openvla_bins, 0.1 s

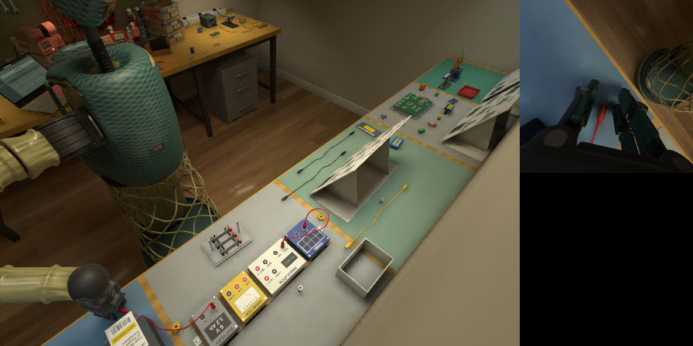R -456 414 821, -17 63 76, 24 -72 65, 35. Base. Camera 893, -3 -68 -73

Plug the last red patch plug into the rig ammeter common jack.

128 129 129 128 128 128 80 128 128 128
